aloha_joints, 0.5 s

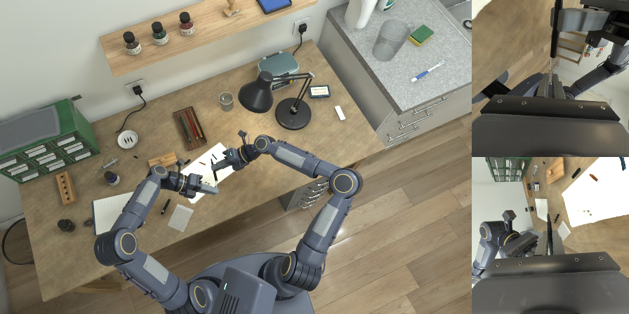R joints 30 47 55 92 3 47 9, 510 -7 167, 2 87 -50, 0 -50 -87, 9. L joints 7 33 15 96 33 71 163, 416 20 171, -31 -82 -48, -2 -50 86, 7. Torso joints 394. Base. Camera 27 13 1416, 37 -8 -92, -25 -97 -2
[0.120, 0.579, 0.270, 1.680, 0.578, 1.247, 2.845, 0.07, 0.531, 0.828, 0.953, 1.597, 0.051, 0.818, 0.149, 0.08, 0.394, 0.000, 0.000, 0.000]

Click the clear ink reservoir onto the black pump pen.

[0.122, 0.580, 0.268, 1.665, 0.577, 1.261, 2.852, 0.00, 0.531, 0.828, 0.953, 1.597, 0.052, 0.820, 0.149, 0.00, 0.394, 0.000, 0.000, 0.000]
